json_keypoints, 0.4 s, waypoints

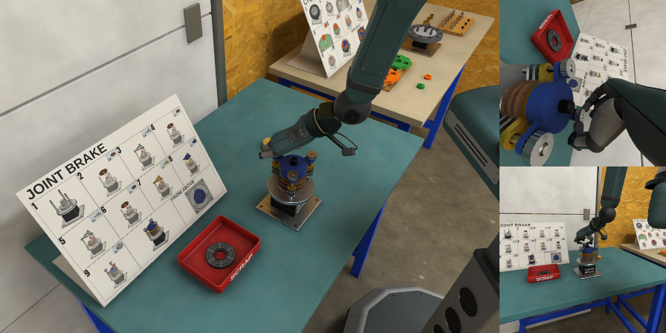R 252 515 159, 58 22 -78, -36 93 0, 12, tips 17 27 107, 18 64 108, 6 44 74. Base. Camera -464 643 790, 73 -7 -69, -10 -100 0
{"arm": {"points": [181.9, 488.3, 252.6, 257.2, 499.9, 158.6, 245.8, 529.8, 158.6], "thumb": [17.4, 26.8, 106.9], "index": [17.8, 64.2, 108.3], "middle": [6.1, 43.6, 73.8]}, "base": [0.0, 0.0, 0.000]}

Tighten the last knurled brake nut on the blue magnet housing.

{"arm": {"points": [198.5, 501.8, 263.7, 253.3, 503.0, 156.6, 249.4, 522.6, 156.6], "thumb": [20.4, 54.5, 91.9], "index": [23.1, 39.2, 90.3], "middle": [6.1, 43.6, 70.8]}, "base": [-0.1, 0.0, 0.000]}
